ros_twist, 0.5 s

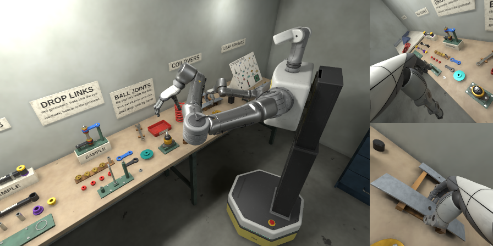R 624 -318 45, 0 0 -100, 91 -40 0, 39, tips 14 23 134, 25 77 135, 7 78 136, -11 45 63. L 589 342 368, 0 0 -100, -67 -74 0, 104, tips 9 10 133, 25 -112 135, 6 -113 135, -11 -113 131. Base. Camera 28 1125 987, 41 -69 -60, -88 -48 -5

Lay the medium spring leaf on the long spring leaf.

right_twist: {linear: {x: -0.065, y: -0.085, z: 0.140}, angular: {x: 0.00, y: 0.00, z: 0.00}}
right_gripper: {position: 0.024}
right_thumb: {thumb_x: -0.002, thumb_y: 0.000, thumb_z: 0.000}
right_index: {index_x: 0.000, index_y: 0.000, index_z: 0.000}
right_middle: {middle_x: 0.000, middle_y: 0.000, middle_z: 0.000}
right_ring: {ring_x: 0.000, ring_y: 0.001, ring_z: -0.002}
left_twist: {linear: {x: 0.000, y: 0.000, z: 0.000}, angular: {x: 0.00, y: 0.00, z: 0.00}}
left_gripper: {position: 0.104}
left_thumb: {thumb_x: 0.000, thumb_y: 0.000, thumb_z: 0.000}
left_index: {index_x: 0.000, index_y: 0.000, index_z: 0.000}
left_middle: {middle_x: 0.000, middle_y: 0.000, middle_z: 0.000}
left_ring: {ring_x: 0.000, ring_y: 0.000, ring_z: 0.000}
cmd_vel: {linear: {x: 0.000, y: 0.000}, angular: {z: 0.000}}
